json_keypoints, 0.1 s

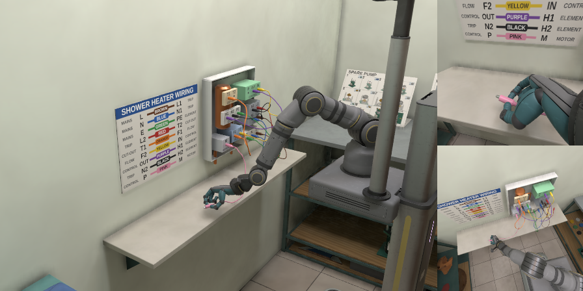R 436 432 39, 11 67 -73, 99 -11 5, 2, tips 15 29 89, 15 48 92, 5 38 53. Base. Camera -478 1497 835, 59 -72 -37, -77 -63 1
{"arm": {"points": [422.9, 351.7, 127.4, 425.3, 433.5, 38.9, 447.1, 431.0, 39.9], "thumb": [14.7, 28.5, 89.5], "index": [15.3, 48.2, 92.0], "middle": [5.1, 38.0, 52.6]}, "base": [0.0, 0.0, 0.000]}

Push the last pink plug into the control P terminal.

{"arm": {"points": [385.8, 310.7, 144.8, 411.0, 385.9, 54.2, 429.7, 379.3, 56.1], "thumb": [14.6, 36.0, 86.0], "index": [17.2, 39.7, 86.5], "middle": [5.1, 37.5, 53.0]}, "base": [0.0, -0.1, 0.000]}
